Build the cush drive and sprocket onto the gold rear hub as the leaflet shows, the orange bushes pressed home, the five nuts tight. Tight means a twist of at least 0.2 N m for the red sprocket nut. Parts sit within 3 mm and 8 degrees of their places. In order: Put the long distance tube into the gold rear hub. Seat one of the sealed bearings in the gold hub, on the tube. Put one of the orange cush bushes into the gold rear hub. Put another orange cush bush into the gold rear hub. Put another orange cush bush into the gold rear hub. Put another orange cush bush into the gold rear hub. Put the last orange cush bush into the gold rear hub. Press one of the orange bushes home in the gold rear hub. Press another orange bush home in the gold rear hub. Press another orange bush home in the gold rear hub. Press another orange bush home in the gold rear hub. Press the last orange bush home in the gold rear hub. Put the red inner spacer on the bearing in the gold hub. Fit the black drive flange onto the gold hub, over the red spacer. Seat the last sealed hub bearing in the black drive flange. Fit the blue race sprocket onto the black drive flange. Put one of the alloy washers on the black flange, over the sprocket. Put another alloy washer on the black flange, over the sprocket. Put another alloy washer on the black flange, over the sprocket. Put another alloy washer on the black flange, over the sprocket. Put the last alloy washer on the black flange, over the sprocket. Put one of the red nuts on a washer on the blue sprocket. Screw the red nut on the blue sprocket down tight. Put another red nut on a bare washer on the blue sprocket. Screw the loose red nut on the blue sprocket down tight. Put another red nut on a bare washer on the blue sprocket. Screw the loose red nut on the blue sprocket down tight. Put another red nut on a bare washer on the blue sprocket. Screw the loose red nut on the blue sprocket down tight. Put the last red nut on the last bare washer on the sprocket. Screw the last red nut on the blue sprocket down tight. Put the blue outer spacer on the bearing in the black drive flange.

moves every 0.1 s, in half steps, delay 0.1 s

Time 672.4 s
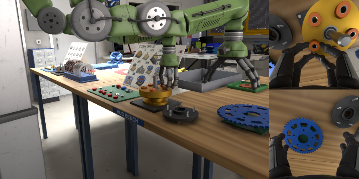C515 R582545437500600500428500570126t518415640i518585640m482585640r482415640e508489412 L536558493500600500469500595026t519522647i518479647m482494647r482507646e460493479

Lt500502499i500498499m500498499r500502499
Lt500503500i500498500m500498500r500502500
Lt500508500i500492500m500487500r500513500
Lt500507500i500493500m500482500r500518500
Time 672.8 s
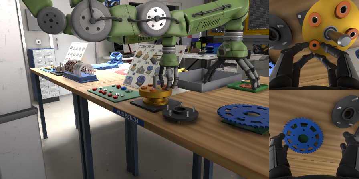C515 R582545437500600500428500570126t518415640i518585640m482585640r482415640e508489412 L536558493500600500469500595031t519525646i518477646m482491646r482509646e460493479

Lt500503500i500496500m500484500r500516500
Lt500499500i500500499m500490500
L498488500t500497500i500501500
L498468500
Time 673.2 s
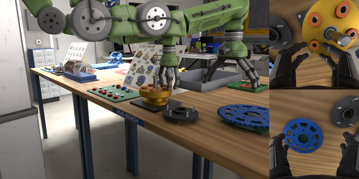C515 R582545437500600500428500570126t518415640i518585640m482585640r482415640e508489412 L536558493500600500469500595040t519529646i518472646m482474646r482526646e460493479

L496456510t500496500i500504500m500504500r500496500
L496456528t500495500
L496470536i500505500
L496490534t500495500i500504500m500504500r500496500
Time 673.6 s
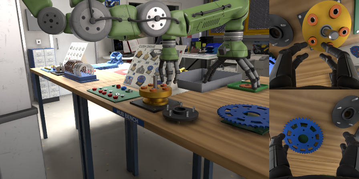C515 R581545437500600500428500570126t518415640i518585640m482585640r482415640e508489412 L536550497500600500469500595033t519524646i518475646m482477646r482523646e461489481

L496502530t500495500i500504500m500504500r500496500
L496506528i500504500m500504500
L496504526t500496500i500504500m500504500r500496500
L496504526t500496500i500504500m500504500r500496500
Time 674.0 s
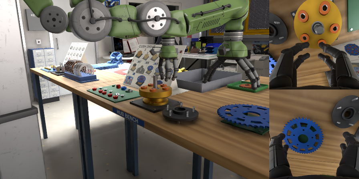C515 R582545437500600500428500570126t518415640i518585640m482585640r482415640e508489412 L536551504500600499469500595023t519519646i518480646m482481646r482519646e462489484

L496504522t500496500i500504500m500504500r500496500
L496506514t500496500i500504500m500504500r500496500
L496506508t500496500i500504500m500504500r500496500
L496506506t500496500i500504500m500504500r500496500
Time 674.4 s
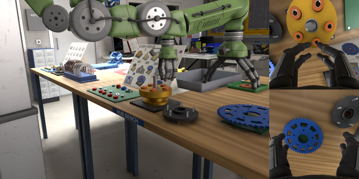C515 R581545437500600500428500570126t518415640i518585640m482585640r482415640e508489412 L536552508500600499469500595013t519514646i518484646m482485646r482515646e462489486

L496506508t500496500i500504500m500504500r500496500
L496504508t500496500i500504500m500504500r500496500
L496514506t500496500i500504500m500504500r500496500
L498530502t500496500i500504500m500504500r500496500
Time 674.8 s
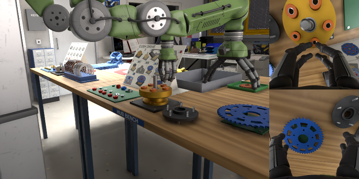C515 R582545437500600500428500570126t518415640i518585640m482585640r482415640e508489412 L536554509500600500469500595004t519509646i518489646m482490646r482510646e462489487

L498542500t500496500i500505500m500504500r500496500
L496542498m500504500r500496500
L492550496i500504501r500496500
Lm500503500
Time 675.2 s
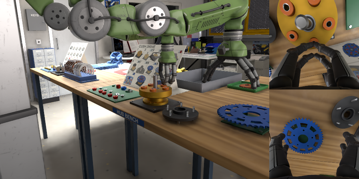C515 R580544437501600500428500570126t518415640i518585640m482585640r482415640e509489412 L537557510501600500469500595000t519506646i518492646m482493647r482507647e464488487

L492540498
L492520498t499500500i500502500m500502499r500498499
L492490498500502502500t499497499i500506498m500509496r500492496
L488452498500504500500t499492497i500512495m500515493r500485493
